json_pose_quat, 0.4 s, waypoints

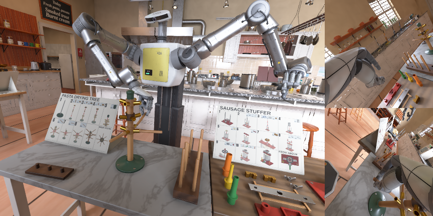R 364 123 210, 10 4 -99, -29 96 1, 0, tips 17 39 134, 18 62 135, 7 48 67, -11 47 60. L 156 720 382, 49 -9 -87, -85 16 -50, 13, tips 15 -30 134, 17 -72 135, 7 -47 80, -11 -44 71. Base. Camera 990 627 471, -81 -51 -27, -54 84 6
{"right": {"position": [0.364, 0.123, 0.210], "rotation": [0.053, -0.148, 0.988, 0.010], "gripper": 0.000, "thumb": [0.017, 0.039, 0.134], "index": [0.018, 0.062, 0.135], "middle": [0.007, 0.048, 0.067], "ring": [-0.011, 0.047, 0.060]}, "left": {"position": [0.156, 0.720, 0.382], "rotation": [0.166, -0.615, 0.745, -0.200], "gripper": 0.013, "thumb": [0.015, -0.030, 0.134], "index": [0.017, -0.072, 0.135], "middle": [0.007, -0.047, 0.080], "ring": [-0.011, -0.044, 0.071]}, "base": [0.000, 0.000, 0.000]}

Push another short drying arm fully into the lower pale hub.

{"right": {"position": [0.363, 0.123, 0.210], "rotation": [0.053, -0.147, 0.988, 0.010], "thumb": [0.018, 0.055, 0.128], "index": [0.020, 0.046, 0.129], "middle": [0.007, 0.048, 0.068], "ring": [-0.011, 0.046, 0.061]}, "left": {"rotation": [0.167, -0.614, 0.745, -0.200], "thumb": [0.015, -0.031, 0.134], "middle": [0.007, -0.047, 0.079], "ring": [-0.011, -0.043, 0.070]}}
